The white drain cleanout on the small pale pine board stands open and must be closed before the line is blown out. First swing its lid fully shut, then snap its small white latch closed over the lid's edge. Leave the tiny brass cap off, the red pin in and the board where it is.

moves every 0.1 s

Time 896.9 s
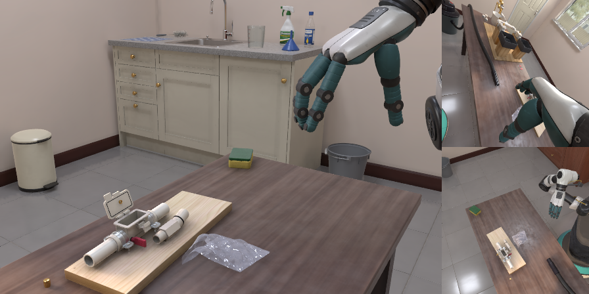C519 R542534383500600500402500481096t515488623i521606624m504606625r487607622l472604602e602546427

R501497498
Rt507504501i500503499m500501500
Rt537527501i501509496m500509499r500504499
Rt557557487i503525486m500522495r499513495l497504497
Rt548581466i505530479m500538483r497528485l494509493
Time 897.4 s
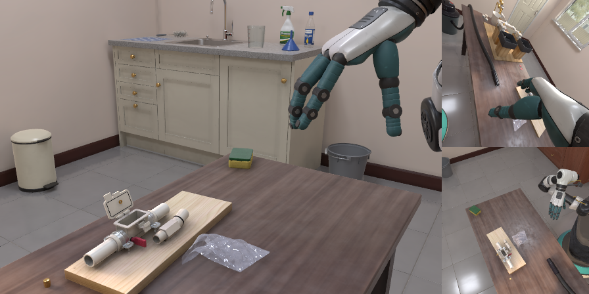C519 R542534383500600500402500481081t566528618i523622616m504624622r487616618l470606602e600546428

Rt508585454i504527478m500534480r496530480l490516486
Rt485559465i503515485m501521484l491516485
Rt481530481i501505495m501508492r498509492l495507493
Rt489509495i499500500m500501499l498502497
Rt496494506i493476518m499479514r500489509l499498501
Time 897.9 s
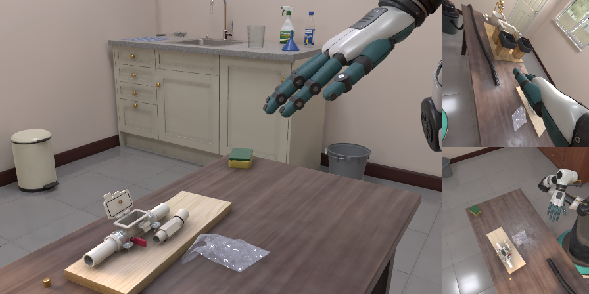C519 R542534383500600500402500481028t559602576i525638604m504651605r483643600l462618591e600546428

Rt493478513i491442526m499426519r502448521l502477512
Rt483464511i493422518m501400484r506409498l510438506
Rt471457500i497439505m503423455r507417458l515426475
Rt473465494m502468456r504455451l511452456
Rt481478493r502490471l507485468
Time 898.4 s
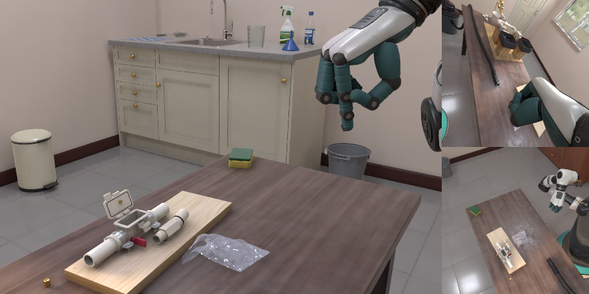C519 R542534383500600500402500481000t528550584i516553626m506544578r490540573l476539567e600546428

Rt491490496i501496499m500499494l503499487
Rt496498498i501496499m500500498r500500495l501500495
R501495498t498499499i501497499
R498493499500499502500i500498499
R493488502499497504500
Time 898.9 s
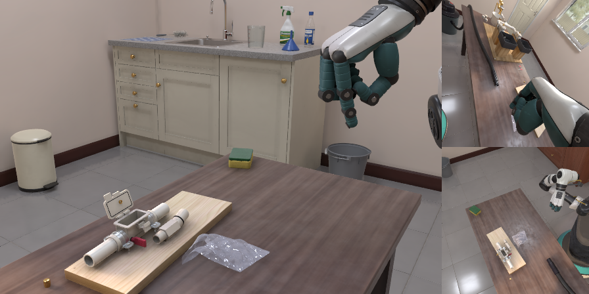C519 R541533383498600500402498480000t521545580i517548624m506543574r490540567l478538560e602545427

R485483506499494507500
R478478511498493509500i500498500
R472474514498492512500
R466471519498492514500i500499500e473506501
R460470525499492515500i500501501e475505500
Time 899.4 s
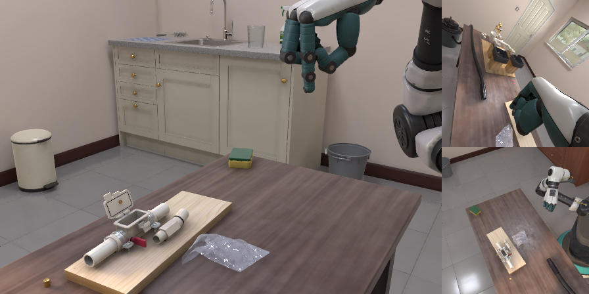C519 R526523391481598495407480468000t521545580i517547624m506543574r490540567l478538560e589549429

R455472531499493516500e468508499
R448475536500493517500e458513497
R442483541501495517500e457515495
R437491546502498515500e456516492
R435502548503500513500e456517490
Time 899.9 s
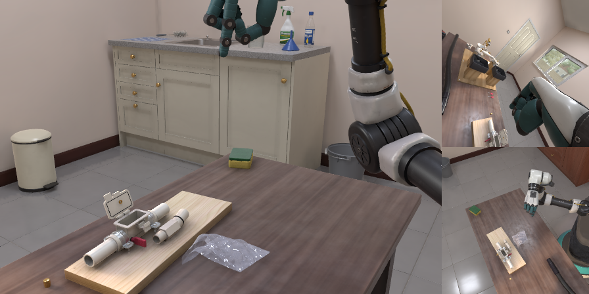C519 R501516409458591492418459460000t521544580i518547624m506543574r490540567l478538560e571555427

R432512549505502511500e457517487
R432526547507503508500
R434537544509503504500
R438548540511504501500
R443555532512503498500
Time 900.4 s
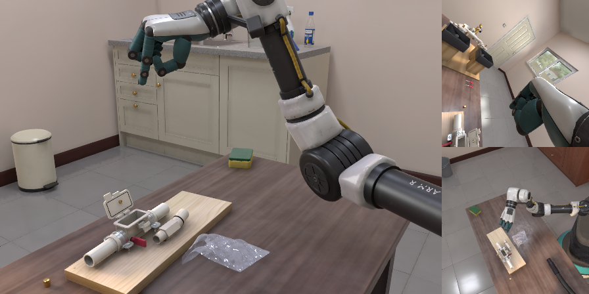C519 R468530433449586503421455458000t521544580i518547624m506543574r490540567l478538560e549563419

R449561526513503496500
R457562519513501494500
R465561513513500493500
R472555508512499493500
R479548504511499493500
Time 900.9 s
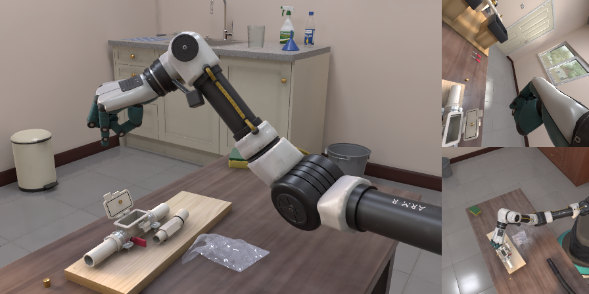C519 R445564444460589523417475450000t521544580i518547624m506543574r490540567l478538560e537571409

R485540501509499494500
R490529500507499496500
R495517499505499497500
R499506499
hold
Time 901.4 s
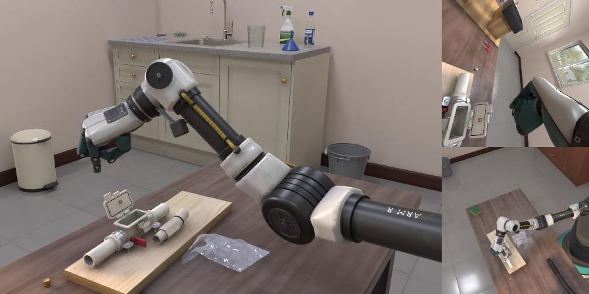C519 R441575445465589530416485447000t521544580i518547624m506543574r490540567l478538560e533575405

hold
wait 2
R503498498
R503497497
R503496498
hold
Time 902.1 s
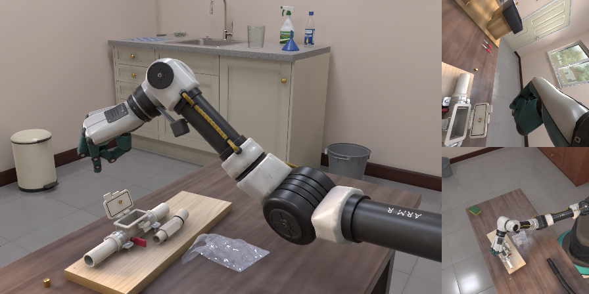C519 R441575444465589530416485447000t521544580i518547624m506543574r490540567l478538560e533575405

hold
hold
R500516501
R499533502500499500500
R501536502501496500500
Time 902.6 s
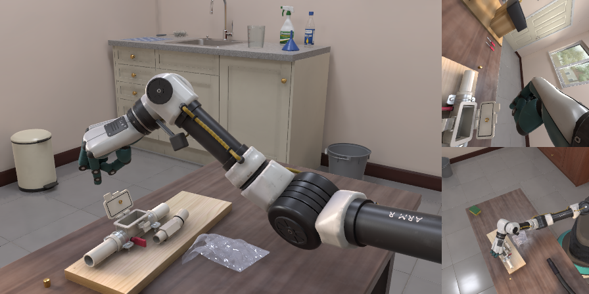C519 R441584445465589530417485447000t521544580i518547624m506543574r490540567l478538560e535578406

R506523498503493499500
R515510493505490498500
R522503488506487497500
R527500487506485497500
R528501486506484497500
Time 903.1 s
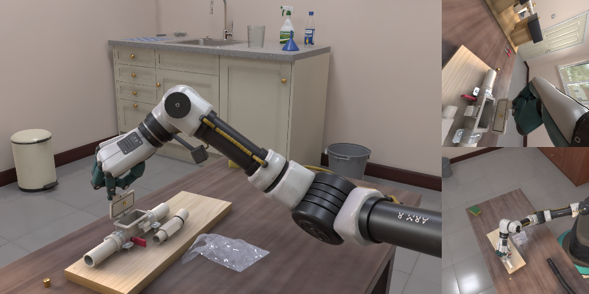C519 R449588441462587530429494430000t521544580i518547624m506543574r490540567l478538560e546581414

R526505487506484496500
R523508488506484496500i499502501
R520511490505484496500
R516511492505485496500i500501500
R511511494505485496500
